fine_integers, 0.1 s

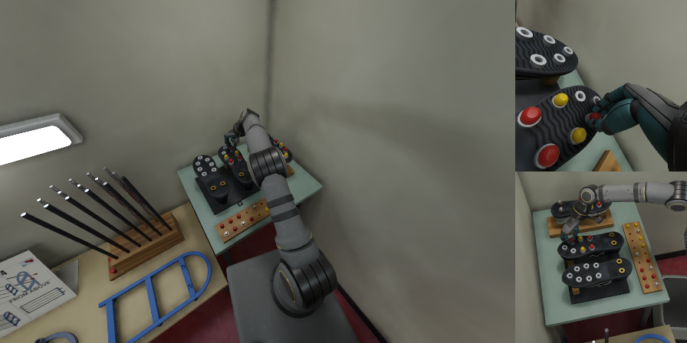R 670 46 938, 0 0 -100, 81 58 0, 10, tips 12 28 105, 20 50 106, 5 51 105. Base. Camera 15 134 1489, 63 -21 -75, -32 -95 0
66962,4622,93819,14316,27933,34,982,1243,2804,10458,2014,5002,10578,478,5090,10458,0,0,0

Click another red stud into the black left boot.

66907,4579,93808,14310,27930,32,0,1343,3508,10257,1915,4607,10479,479,4892,10358,-4,3,0
